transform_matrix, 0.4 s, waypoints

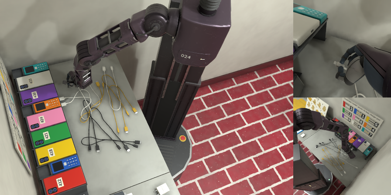R 6 -545 30, 11 -38 -92, -96 -28 0, 1, tips 14 29 90, 17 47 93, 5 38 53, -8 36 47, -18 35 42. Base. Camera 910 -199 1450, -54 4 -84, -12 98 12
matrix: 0.255 -0.961 0.109 0.006 -0.882 -0.278 -0.380 -0.545 0.395 0.001 -0.918 0.030; gripper: 0.001; thumb: 0.014 0.029 0.090; index: 0.017 0.047 0.093; middle: 0.005 0.038 0.053; ring: -0.008 0.036 0.047; little: -0.018 0.035 0.042
base: 0.000 0.000 0.000

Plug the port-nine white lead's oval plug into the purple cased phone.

matrix: 0.235 -0.965 0.112 -0.002 -0.876 -0.261 -0.405 -0.549 0.420 -0.003 -0.907 0.001; gripper: 0.000; thumb: 0.016 0.041 0.084; index: 0.018 0.035 0.084
